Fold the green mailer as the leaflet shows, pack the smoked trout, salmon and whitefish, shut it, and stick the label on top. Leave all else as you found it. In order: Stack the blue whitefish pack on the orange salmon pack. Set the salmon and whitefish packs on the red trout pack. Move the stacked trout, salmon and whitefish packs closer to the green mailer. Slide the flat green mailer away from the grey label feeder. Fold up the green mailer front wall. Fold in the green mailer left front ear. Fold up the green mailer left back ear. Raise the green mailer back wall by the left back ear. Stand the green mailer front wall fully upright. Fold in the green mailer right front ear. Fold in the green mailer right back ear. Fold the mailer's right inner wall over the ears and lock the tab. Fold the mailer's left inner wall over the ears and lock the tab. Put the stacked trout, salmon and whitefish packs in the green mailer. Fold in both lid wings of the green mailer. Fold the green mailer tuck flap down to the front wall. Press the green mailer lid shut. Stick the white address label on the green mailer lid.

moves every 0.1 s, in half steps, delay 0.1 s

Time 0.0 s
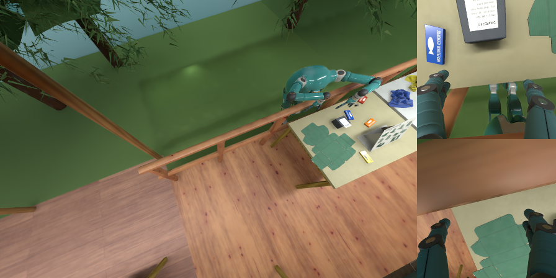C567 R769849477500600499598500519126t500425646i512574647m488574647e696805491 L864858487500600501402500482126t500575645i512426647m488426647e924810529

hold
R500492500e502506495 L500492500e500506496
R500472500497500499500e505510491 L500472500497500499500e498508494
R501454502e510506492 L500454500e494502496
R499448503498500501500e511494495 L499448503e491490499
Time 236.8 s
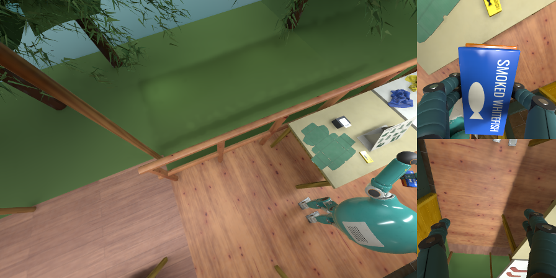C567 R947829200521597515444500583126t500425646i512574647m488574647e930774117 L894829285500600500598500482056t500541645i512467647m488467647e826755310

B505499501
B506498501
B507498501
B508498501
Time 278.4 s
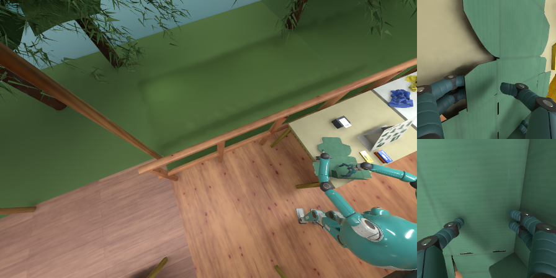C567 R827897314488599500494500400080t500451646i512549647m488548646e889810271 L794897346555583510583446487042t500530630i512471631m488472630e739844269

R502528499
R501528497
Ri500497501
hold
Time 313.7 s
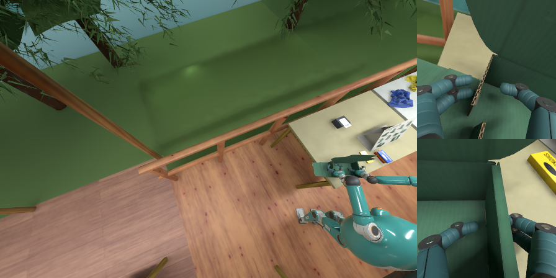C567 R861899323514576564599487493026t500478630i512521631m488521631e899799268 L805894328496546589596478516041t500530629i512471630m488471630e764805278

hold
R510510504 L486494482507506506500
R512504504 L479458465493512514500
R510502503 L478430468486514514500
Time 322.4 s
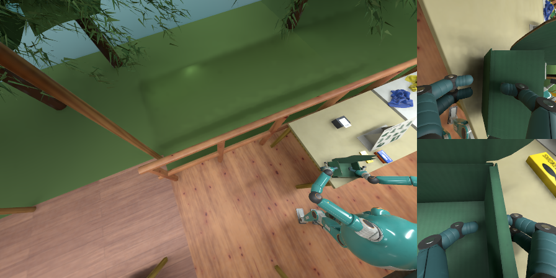C567 R862899323513575565599488494026t500478630i512521631m488521631e901799268 L796886319564570532575433497042t500530629i512471630m488471631e704830251

L575508497499500524500t500500501
L545510499501500534500
L522510500501500539500
L509510501502498540500
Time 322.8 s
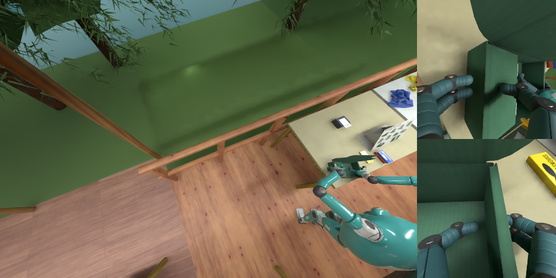C567 R862899323513575565599488494026t500478630i512521631m488521631e901799268 L806888318544584532589455497042t500530629i512471630m488471631e715829262

L505512502502498540500
L503514501501500539500
L501518502501500539500e555482534
L500524500500500541500t500499501
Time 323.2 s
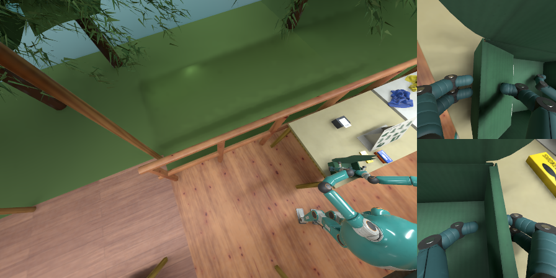C567 R862899323513575565599488494026t500478630i512521631m488521631e901799268 L806890318518592534598482497042t500530629i512471630m488471631e726825269

L498526501500500541500
L496530502500500537500
L495536504501500528500t500499501
L495542504500500522500
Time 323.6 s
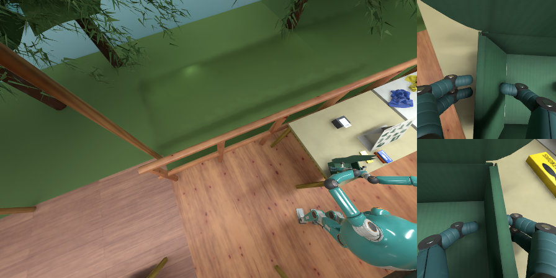C567 R862899323513575565599488494026t500478630i512521631m488521631e901799268 L806896318498594534600504496042t500530630i512471630m488471631e738825274

L494542502499500520500
L496532502500500515500
L499516503
hold
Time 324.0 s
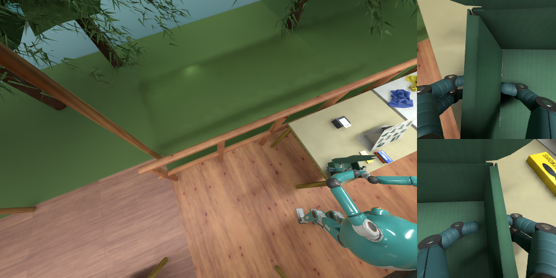C567 R862899323513575565599488494026t500478630i512521631m488521631e901799268 L805902318488593535599514496042t500530630i512471630m488471631e744827275

hold
Li500505500m500505500
L496504502t500500499
Li500505500m500505499
Li500505500m500505500
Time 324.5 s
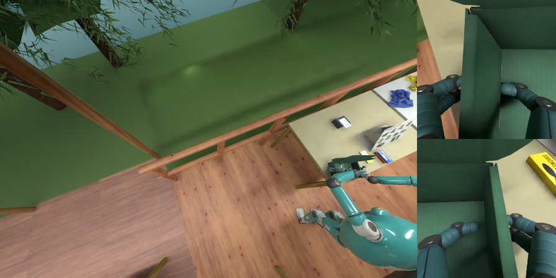C567 R862899323513575565599488494026t500478630i512521631m488521631e901799268 L805902318488593535599514496038t500530630i512475630m488474631e743827275

Lt500499500i500505500m500505500
Li500505500m500505500
Li500505500m500505500
Li500505500m500505500
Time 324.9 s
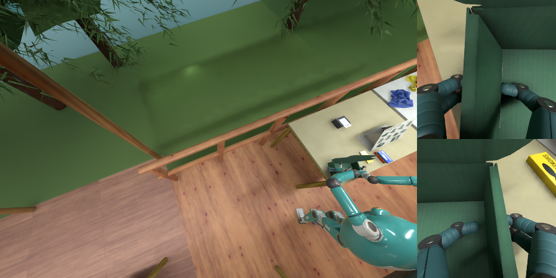C567 R862899323513575565599488494026t500478630i512521631m488521631e901799268 L805902318488593534599514496032t500530629i512481630m488481631e743827275

Li500505500m500505500
Li500499500m500505500
Lt500497500i500501500m500501500
Lt500491498i500504498m500503498
Lt500486496i500509496m500507496
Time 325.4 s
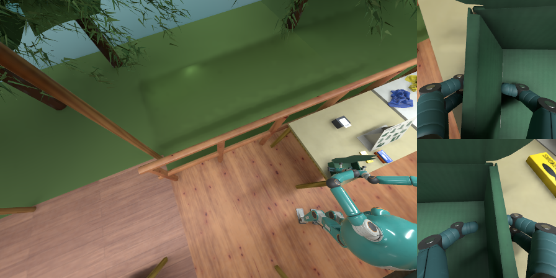C567 R862899323513575565599488494026t500478630i512521631m488521631e901799268 L805902318488593535599514496029t500530629i512483631m488484631e743827275

Lt500482493i500512494m500510494
hold
L498502501t500484493i500513494m500512494
Lt500487495i500512495m500511496
